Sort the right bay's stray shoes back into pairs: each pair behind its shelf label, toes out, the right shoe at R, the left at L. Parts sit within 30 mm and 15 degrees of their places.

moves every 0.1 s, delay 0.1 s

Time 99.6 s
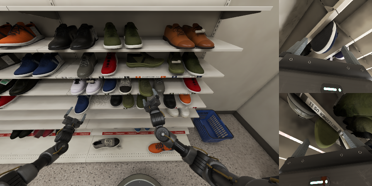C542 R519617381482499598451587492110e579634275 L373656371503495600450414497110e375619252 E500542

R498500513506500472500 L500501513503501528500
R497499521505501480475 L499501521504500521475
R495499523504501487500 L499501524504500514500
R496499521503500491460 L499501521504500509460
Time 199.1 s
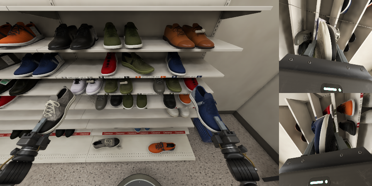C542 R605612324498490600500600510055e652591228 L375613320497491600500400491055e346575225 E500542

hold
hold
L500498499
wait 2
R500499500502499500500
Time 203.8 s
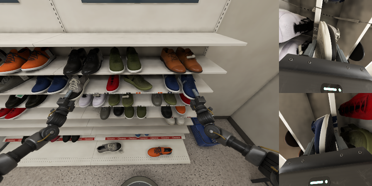C542 R603616389497489599499599510055e635608266 L374616384498490600500400490055e363605256 E500542

R500499512500500499540 L499499511500499500540
R500499503500501500540 L500499503501500500540
R500500499500501500540 L500500500501500500540
R499500499500500500539 L500500500500500500528
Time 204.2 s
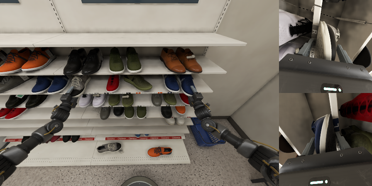C542 R603616396497490599500600510070e632608272 L374616391497490599500400490082e366606262 E500542

hold
hold
hold
R500500502 L500500501
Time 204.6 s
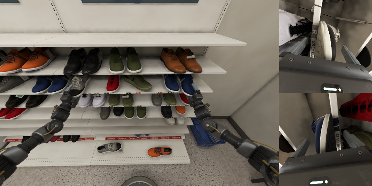C542 R603616395497490599500600510109e632608272 L374616391497490600500400490110e366606262 E500542

R500500510499500500500 L500500510499500500500
R500499520497500500500 L500499520497500500500
R500499529495500500500 L500499530495500500500
R500500533494500500500 L500500533494500500500
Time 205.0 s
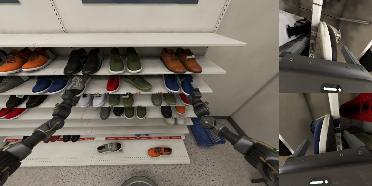C541 R603616401497493600500600507109e630608275 L374616396497493600500400493110e367606266 E500542

R500499531494500500500 L499499531495500500500
R500499522495500500500 L499499522496500500500
R500499502 L500499501
R500499480 L501499479
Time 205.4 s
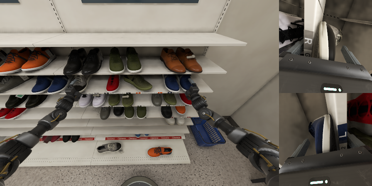C542 R603616411497500600500600500109e626606283 L374616407497499600500400499110e371604275 E500542

R501499458 L501499457
R502498445 L501498444
R502499440e529493458 L505499444500500497500
R501500441 L511500453500500494500
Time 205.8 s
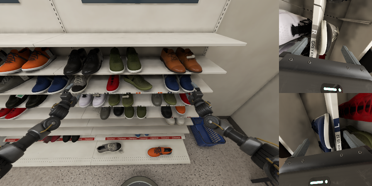C542 R603616395497500600500600500109e634605273 L374616390497500600500400500110e364603263 E500542

R499501450500499501500 L523500470500500486500
R495501463499498504500 L534500484501500479500e506512491
R485501478496496509500 L545500494502500471500e516522501
R474502491492493516500 L551501499501500467500e525530506
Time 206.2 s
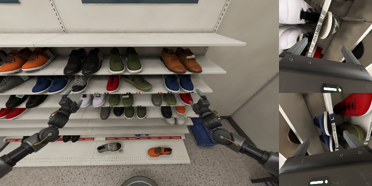C542 R602616376496502600496600498109e643602259 L385616378497500600477403499110e361603252 E500542

R463502497489489522500 L555500501501500465500e532535508
R457502499487487526500 L555500501501500465500e537536509
R454502498486487528500 L556500500501500465500e541535509
R454501497486487528500 L554499500501500465500e544534509
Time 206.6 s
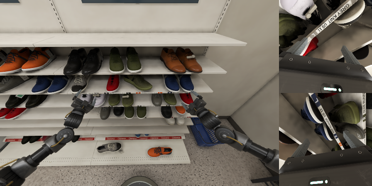C542 R587617374478513597466592480109e645599259 L407616378497500600433426498110e373616255 E500542

R453501497486486528500 L554500500501500465500e549532509
R453501497486485528500 L554500500501500466500e552530508
R452500497485485529500 L554500500501500466500e555527508
R452500497485486529500 L551500500501500468500e554523506
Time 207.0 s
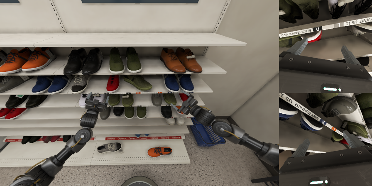C542 R567617373454518587440566455109e643598265 L430616378497500600406467497110e393630258 E500542

R453499497486486529500 L540500500501500475500e543515504
R453498496486486528500 L527500500501500483500
R454497496486486527500 L513500500501500492500
R457497497487487525500 L503500499500500497500
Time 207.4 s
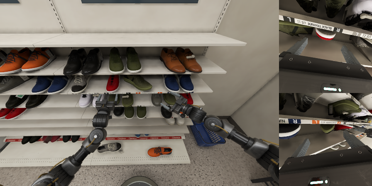C542 R545617371430510571432523430109e634605273 L445616378496500600400500496110e412637261 E500542

R467497498490490520500
R478498498493493514500
R490499498497497507500 L500500500
R497500499 L501500500
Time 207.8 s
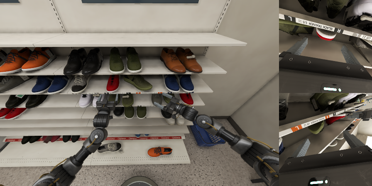C542 R536616370422501562438501422109e628609276 L445616378496500600400500496110e412637260 E500542

hold
R500500500500500500500
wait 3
L500500500
R500500500
hold
hold
R497500511 L500500507
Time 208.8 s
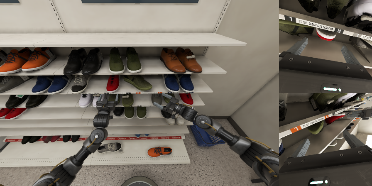C542 R536616370422500562438500422109e627610276 L445616378496500600400500496110e412637260 E500542

R493500524 L499501514
R489500541 L498501523
R486501552e470495541 L498501529500501500500
R482501555500500500500e465492543 L498501529
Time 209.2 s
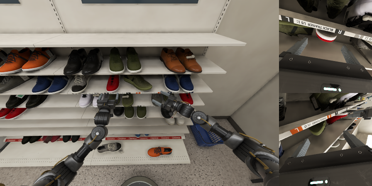C541 R533616379422500562438500422109e622610283 L445616384496500600400500496110e412636265 E500542

R480500549 L498501526
R478499538500500500500 L499499524
R476499527 L500498522
R478500519 L500499519
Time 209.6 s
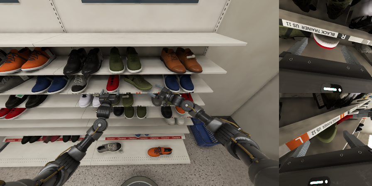C542 R525616399421500562438500421109e607607299 L444616395497500600400500497110e414633273 E500542

R481500515499500500460 L500500514500500500460
R489500509499500500460 L500500508500500500460
R496500503500501500460 L500500502500500500460
R500500500500501500460 L500499499500500500460
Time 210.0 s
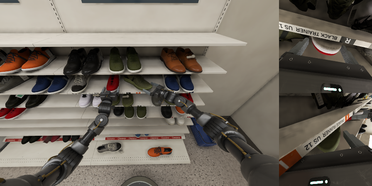C542 R517616406421500561439500421106e598605305 L444616401497500600400500497096e416631277 E500542

R501500499500500500460 L501499499500500500490
R501500499500500500490 L500499500500500500490
R500500498500501500490 L500499499500500500490
R496500493500507500490 L500499494
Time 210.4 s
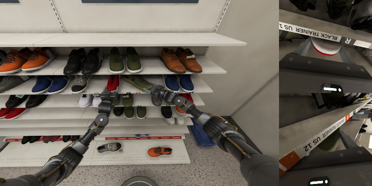C542 R517616406422500562438500422088e598606305 L444616401497500600400500497089e416631278 E500542

R491500485500514500500 L500500488
R486500477501520500500 L501500480
R483500471501523500500 L501499475
R482499469501525500500e471536470 L500499473e491506482
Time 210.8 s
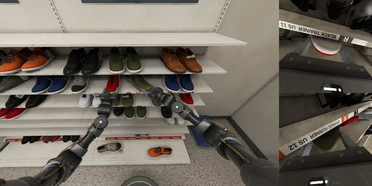C542 R514616401435500576424500435088e597614297 L444616397497500600400500497089e415633274 E500542

R483499469500524500500 L500499475
R486500473500521500500 L500500481
R490500480500516501524 L500500487500500500521
R495500489501509501500 L501499493
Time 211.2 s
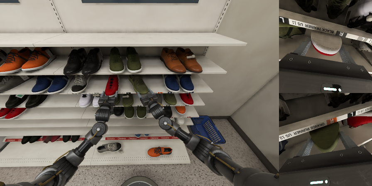C542 R508616388468500595405500468086e579630284 L444616386497500600400500497089e412635266 E500542

hold
R501500500500500500500
R500500500500499499500 L501501500500500502500
R501499496502500492500 L500500497500500509500
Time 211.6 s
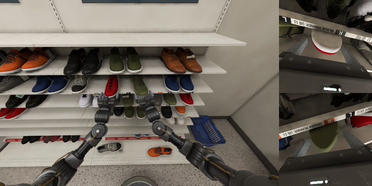C542 R507616386472500596404500472110e576631283 L444616385497500600400500497110e412636266 E500542

R501499493505500483500 L499500493500500518500
R502499491508500471500 L499499490500501530500
R502500491511500462500 L500499490501501539500
R502500494513500458500e514490511 L500499495503502544500
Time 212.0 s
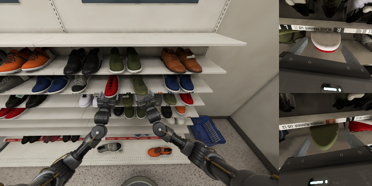C542 R508616384472500596407523473110e579630284 L445616383498500600403476498110e409635265 E500542

R501501498514500456500e512488514 L501500499504503546500
R500500501514501456500 L500500501504504546500
R499501502513501456500 L500500501504504545500
R499500502512501460500 L499499502505503542500
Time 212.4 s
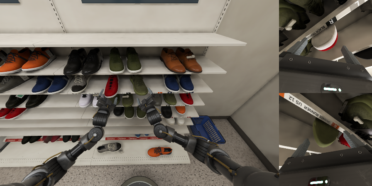C542 R508616383472498596439577483110e584626288 L445616381503495600437423498110e400631266 E500542

R499499504511501465485e505488515 L500500504505503537485e481486510
R497499512509500473500 L500501513505501528500e489488514
R495499521507500480475 L500502521505500520476
R493500524505500487500 L500502524505500513500
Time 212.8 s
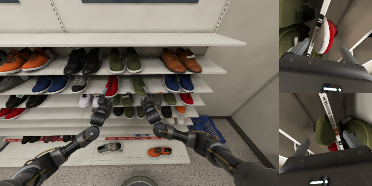C541 R508616385472497596484599498100e585621295 L444616384510492599484401494095e393626271 E500542

R494500520504501491460 L500502521505500509460
R496499511502500495460 L499501512503499505460
R498499503501500498460 L500500503501499502460
R501499500500500500460 L500499499500500500460
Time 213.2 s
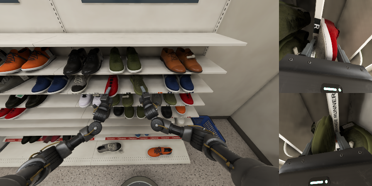C542 R505616393472496596499600504055e581618299 L444617392511487599499401487053e396624276 E500542

R501499500500500501490 L501500500500500500490
R501499500500500501490 L500500500500500500490
R500500500501500500490 L500500500500500500490
hold
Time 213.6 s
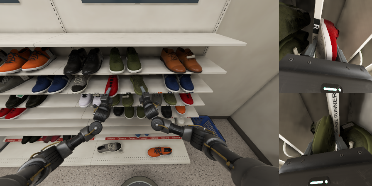C542 R505616393472496596499600504054e582618299 L444617392511487599499401487052e396624276 E500542

hold
hold
hold
R505498489 L501498489
R510496476 L501497475
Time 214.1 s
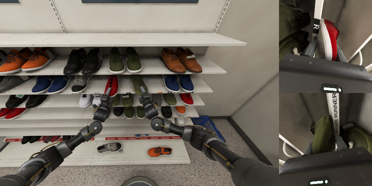C542 R505616393472496596499600504054e581618299 L444617392511487599499401487052e396624276 E500542

R516496458 L502496457
R520496446501500501500 L502496446
R522496440e526515470 L502497438
R522497440e524515467 L501498437
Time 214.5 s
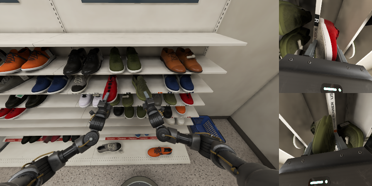C542 R513615372472497596499600503054e593623289 L445616370510488599499401488052e390628261 E500542

R522498441e522515464 L502498438
R523498440e521516459 L502498438
R524496440e519517453 L503497440
R523496440e517518443 L505496444
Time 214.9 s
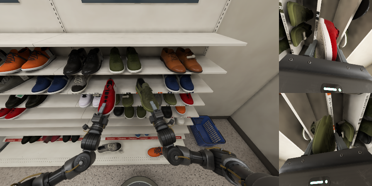C542 R522615351472497596499600503054e599628277 L446616348511488599499401488052e388630247 E500542

R522495441e516515440 L513495455
R523495445e517510438 L523495469
R527497458502501501500e522501448 L539496484
R533498473502502501500e528491465 L552496495501501500500
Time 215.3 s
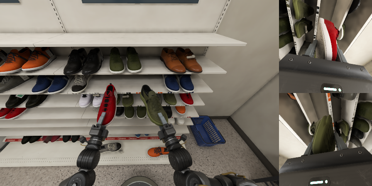C542 R531614328472497596499600503054e607634254 L452615332510488599499401488052e391633234 E500542

R545497488502504501500e538480481 L561497500
R556498497501505501500e547471486 L562497502
R564497501502506500500e550465481 L563497501502501499500
R566497501502507500500e550460482 L563496500
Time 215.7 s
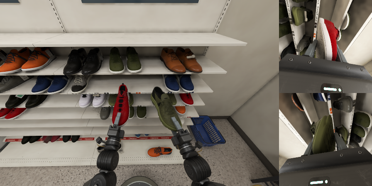C542 R554614323479497598499600503054e627623240 L480614332511488599499401488052e422643234 E500542

R565497500502507500500 L560496499
R565497501501507500500 L557497500
R565498502501507500500e538452487 L544498501
R566497502501507500500e534451488 L531498500
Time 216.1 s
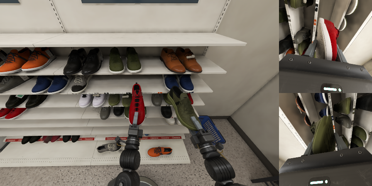C542 R578613324487497599499600503054e641609237 L500613332511487599498401487052e440645236 E500542

R565497500502506500500e529451489 L514498499
R565496500502507500500e524453492 L504499499
R563497500501507500500
R564497501501507500500 L499499500
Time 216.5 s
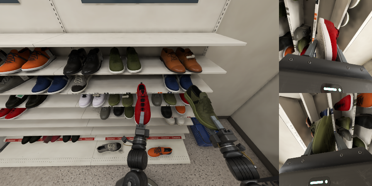C542 R608613325497496600500600504054e656583233 L506613332512487598498401487052e448644236 E500542

R563498501501506500500
R561498501502506500500
R548498500502506500500
R533497500
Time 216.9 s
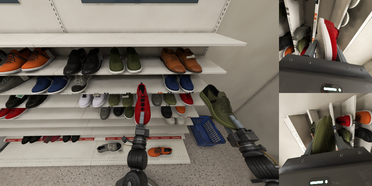C542 R632612325505496600500600504054e660569234 L506613332512487598498401487052e448644236 E500542

R517498499501502500500
hold
hold
hold
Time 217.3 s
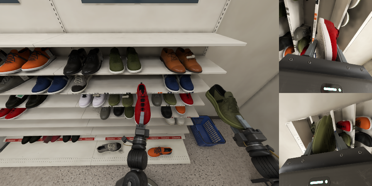C542 R636612325506496600500600504054e660567235 L506613332512487599498401487052e448644236 E500542

R499499500502500500500
hold
L499499499
hold
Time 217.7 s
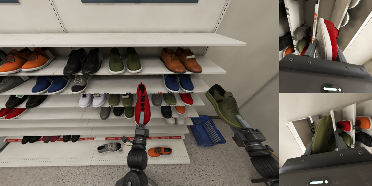C542 R636612325506496600499600504054e660567234 L506613332512487599498401487052e448644236 E500542

hold
R500498499502500500500
hold
hold
R497498510501501499500 L498499508502501500500
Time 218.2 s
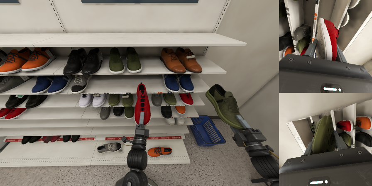C542 R636612325506495600499600505054e660568234 L506613332512487599498401487052e448644236 E500542

R495498522500502499500 L497499517
R495498533 L497500527e496499526
R496500539 L499501533502500500500
R498501542 L499503538
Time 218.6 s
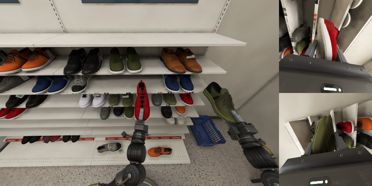C542 R635612335508497600500600503054e660571236 L506613340513486598498401487052e447644242 E500542

R499503543 L499505540
R499504546 L498505542
R499505551 L498505545
R499503555 L499503548
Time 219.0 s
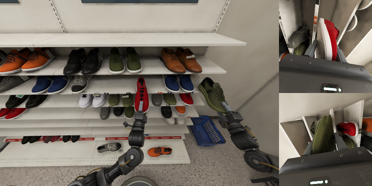C542 R634614354508496600500600504054e656580241 L505616357513485598498401486052e447642255 E500542

R499502556 L499502549
R498500556 L498500549
R498499555 L498499547
R498497550e482515537 L498498542
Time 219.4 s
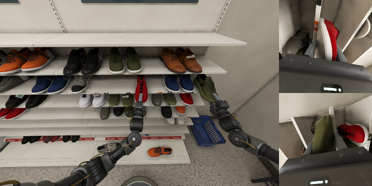C542 R634616380508496600500600503054e648595256 L505617380513486598498401486052e449636272 E500542

R498498544e482511535 L499499535
R499498534e485508527 L499499526
R498499523500500500540e487508519 L500499517500500500540
R499499511500500500540 L499499508500500500540
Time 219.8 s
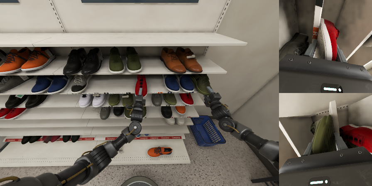C542 R634616394508497600500600503054e643597265 L504617391513486598498401486052e451632279 E500542

R499498503501500500540 L499499502500500500540
R499500500501500500540 L499502500500500500540
R500502501500500500532 L500502501500500500529
hold
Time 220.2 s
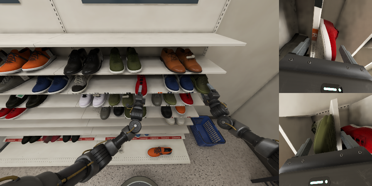C542 R634615396508497600500600503100e641598269 L504617393513486598498401486102e452631281 E500542

hold
L500499499
R499499501 L500499501
R499500510 L500499511498500500500
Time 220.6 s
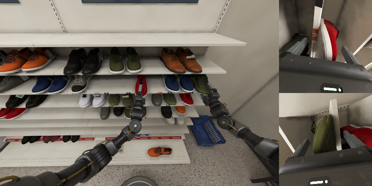C542 R634616396508497600500600503110e641599269 L504617393513486598498401486110e452631281 E500542

R500500521499500500500 L499499522495500501500
R500500529 L499499530493500501500
R499501532498500500500 L498498534492500501500
R498501530 L499498531493500501500
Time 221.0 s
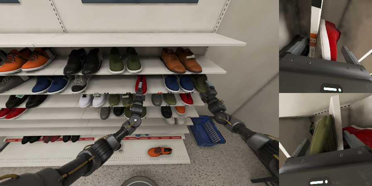C542 R634616407508498600500600502110e635600277 L504616404513494599499400494110e454625289 E500542

R499500522 L499498523494500501500
R499500501499501500500 L498500502
R498500479 L496500480
R497499457 L494500457
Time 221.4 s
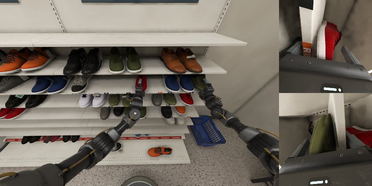C542 R633616409508499600500600501110e633600280 L504616407513500599500400500110e455622291 E500542

R496498443 L493498443
R495499437 L492499437
R494500437e527483455 L492500437e482524459
R494501445501499502500 L490502444500500498500
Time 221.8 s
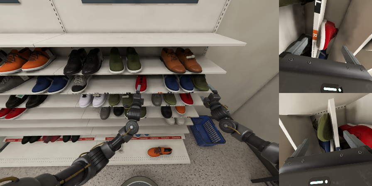C541 R631616388509500600500600500110e643598264 L501616386513500599500400500110e448633279 E500542

R494504454501499505500 L487505454500499494500
R492511470501500513500 L481511471500498487500
R490518485502500520500 L474518485500498479500
R487526497502499528500 L465524495499498472500
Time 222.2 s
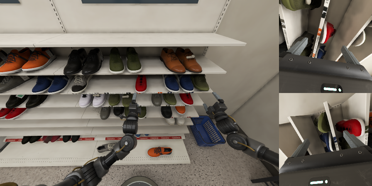C541 R628620371508500600484599502110e649595251 L493620369512498599483401500110e440641262 E500542

R486530500502499533500 L459530499498497467500
R485531500502499535500 L458531500498497465500
R485531499502500536500 L458531499498497464500
R486531499502500535500 L458530499499497465500
